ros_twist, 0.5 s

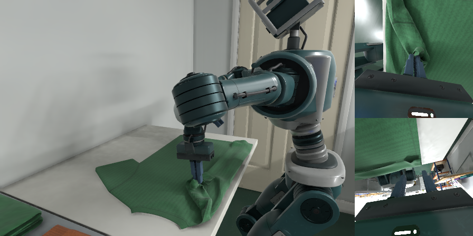R 333 -209 905, -72 0 -69, 0 -100 0, 42. L 260 266 847, -11 1 -99, 99 2 -11, 4. Base. Camera 5 914 1226, 44 -87 -24, -89 -45 -1

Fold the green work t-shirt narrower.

right_twist: {linear: {x: 0.000, y: 0.000, z: 0.000}, angular: {x: 0.00, y: 0.00, z: 0.00}}
right_gripper: {position: 0.042}
left_twist: {linear: {x: 0.042, y: 0.007, z: 0.053}, angular: {x: 0.00, y: 0.34, z: 0.00}}
left_gripper: {position: 0.006}
cmd_vel: {linear: {x: 0.000, y: 0.000}, angular: {z: 0.000}}
